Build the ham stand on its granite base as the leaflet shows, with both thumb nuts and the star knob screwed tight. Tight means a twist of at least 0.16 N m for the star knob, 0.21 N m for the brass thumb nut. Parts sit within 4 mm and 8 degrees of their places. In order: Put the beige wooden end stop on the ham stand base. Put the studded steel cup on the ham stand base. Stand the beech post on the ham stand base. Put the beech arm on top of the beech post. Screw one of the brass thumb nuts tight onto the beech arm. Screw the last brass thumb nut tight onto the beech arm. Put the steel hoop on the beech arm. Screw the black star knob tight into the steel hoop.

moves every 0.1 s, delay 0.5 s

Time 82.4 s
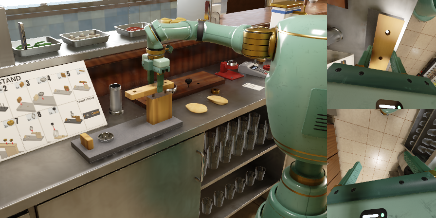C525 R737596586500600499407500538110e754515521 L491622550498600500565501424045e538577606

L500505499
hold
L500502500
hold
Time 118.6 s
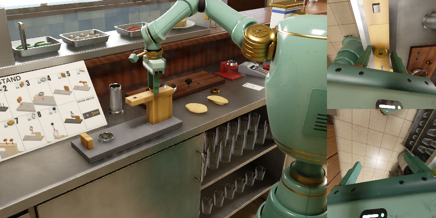C525 R737596586500600499407500538110e754515521 L489622549499600500457499590036e537546600

L499500501500551500500
L499499502500553500500
L499499502500553500500
L499499502500553500500
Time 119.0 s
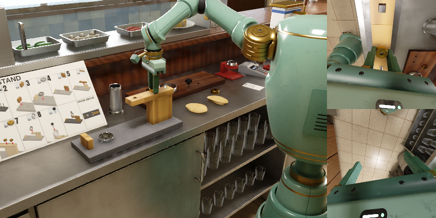C525 R737596586500600499407500538110e754515521 L489622548499600500454500589028e537547601

L499499502500553501500
L499499502500552501500
L498498502500544501500
L498498502500534500500
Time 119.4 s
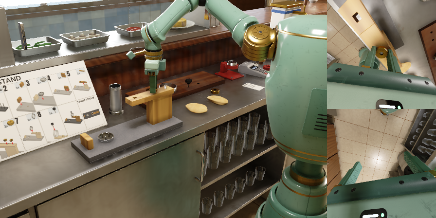C525 R737596586500600499407500538110e754515521 L490623548499600500520501598028e537538596

L498498502500521500500
L499498502501509501500
hold
hold
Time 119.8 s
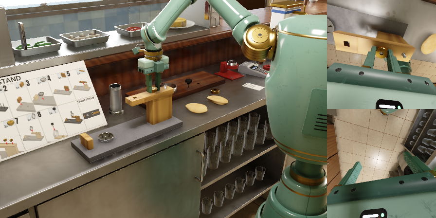C525 R737596586500600499407500538110e754515521 L490623548499600500583501556028e537528588

L499498502500508501500
L499498502500513501500
L499498502500510500500
hold
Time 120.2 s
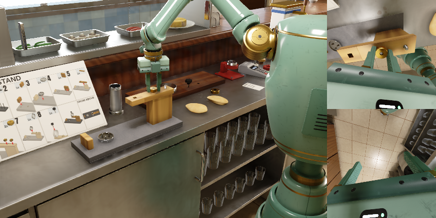C525 R737596586500600499407500538110e754515521 L490623548499600500596501528028e537525584

hold
L499498501501503500518
hold
hold
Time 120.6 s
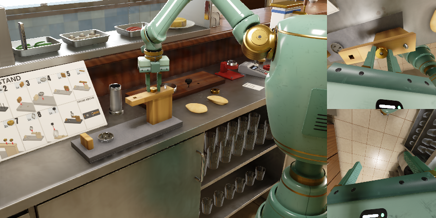C525 R737596586500600499407500538110e754515521 L490623548499600500598501521028e537524583

hold
L499499500
L500496500
L500491501500499500500
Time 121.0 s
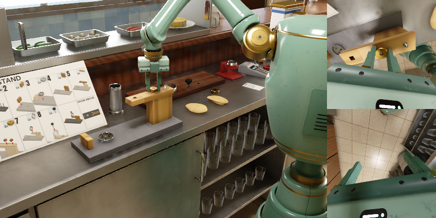C525 R737596586500600499407500538110e754515521 L490623548499600500598501518028e537523582

L499482509500491500500
L498476520500481500500
L497485537500470500500
L496498552500461500500
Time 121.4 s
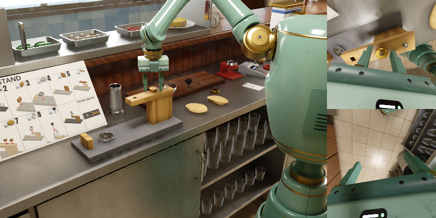C525 R737596586500600499407500538110e754515521 L489622549499600500599501516046e537523582

L495508559500458500500
L494514559501458500500
L494517557501457500500
L495519556501457500504
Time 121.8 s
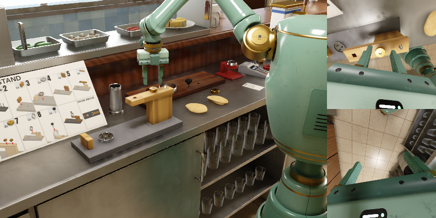C525 R737596586500600500407500538110e754515521 L489615553499600500595501531046e542523587

L495522556501457500500
L495524556501457500497
L495527554502457500500
L495530551502458500500
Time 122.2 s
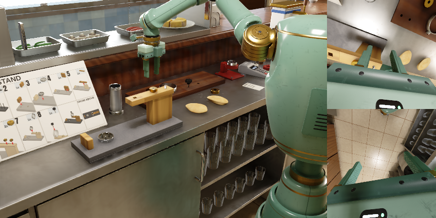C525 R737596586500600499407500538110e754515521 L486617578499600499560502580046e550538604

L495532546501459500500
L495533538501463501500
L496530524501474501500
L498523511501485501500
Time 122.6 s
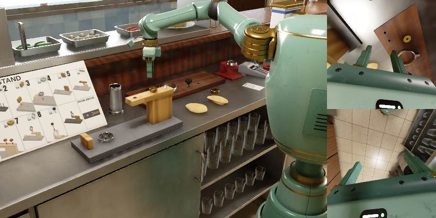C525 R737596586500600499407500538110e754515521 L483626602499600499499501600048e555558614

L499514503
L499507500
L499502500501500500500
hold
